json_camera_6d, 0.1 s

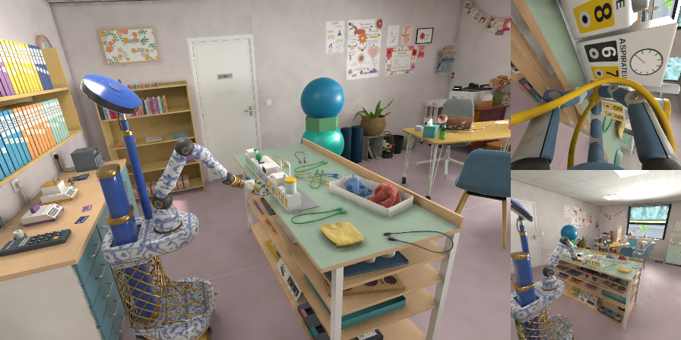R 64 136 1666, 90 34 27, 41 -45 -80, 11, tips 0 -13 145, 10 6 145, -13 8 145. Base. Camera 1660, -8 -93 -36
{"arm": {"position": [0.064, 0.136, 1.666], "rotation": [0.144, -0.829, 0.540, 0.407, -0.448, -0.796], "gripper": 0.011, "thumb": [0.000, -0.013, 0.145], "index": [0.010, 0.006, 0.145], "middle": [-0.013, 0.008, 0.145]}, "base": [0.000, 0.000, 0.000]}

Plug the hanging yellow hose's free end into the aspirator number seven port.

{"arm": {"position": [0.078, 0.154, 1.678], "rotation": [0.138, -0.843, 0.519, 0.385, -0.438, -0.813], "gripper": 0.016, "thumb": [0.000, 0.009, 0.130], "index": [-0.018, -0.010, 0.122], "middle": [0.017, -0.009, 0.122]}, "base": [0.000, 0.000, 0.000]}
